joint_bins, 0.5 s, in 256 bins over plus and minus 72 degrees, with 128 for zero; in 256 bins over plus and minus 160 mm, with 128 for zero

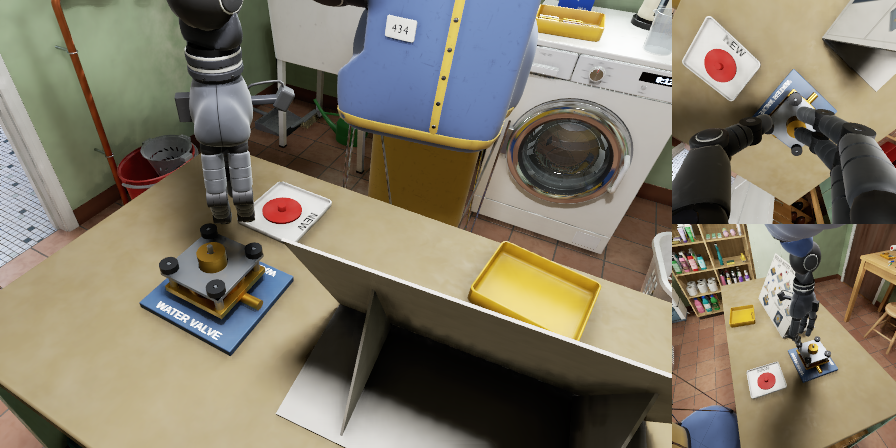R joints 130 31 -119 115 -70 27 139, 679 -136 164, -1 -1 -100, 86 51 -1, 30, tips 0 -27 177, 15 26 178, -15 26 178. Torso joints 580. Camera 1090 161 552, -71 -25 -66, -36 93 3

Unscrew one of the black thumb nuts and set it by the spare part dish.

121 124 128 128 132 122 133 52 128 128 128 128 128 128 128 128 128 128
